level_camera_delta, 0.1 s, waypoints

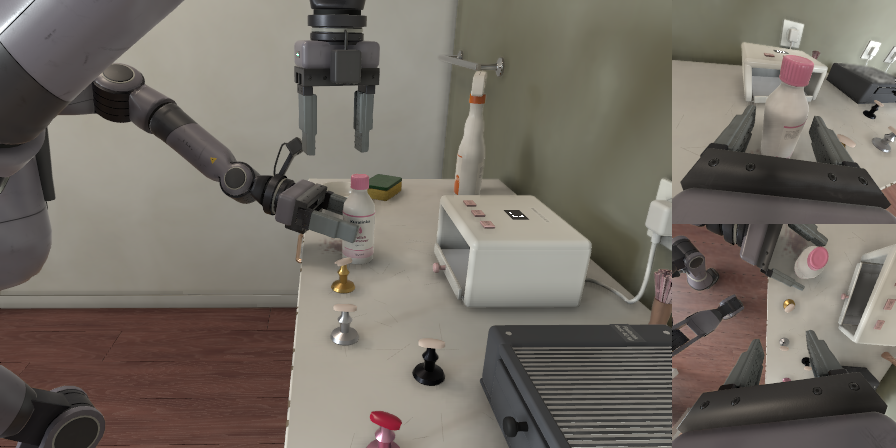R 1 139 636, 0 100 0, 96 0 30, 60. L 37 292 747, 93 21 -31, -32 0 -95, 76. Camera 357, 0 37 93, 100 -1 0

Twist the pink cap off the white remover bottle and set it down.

R500500499501499500500 L512503496501501501500
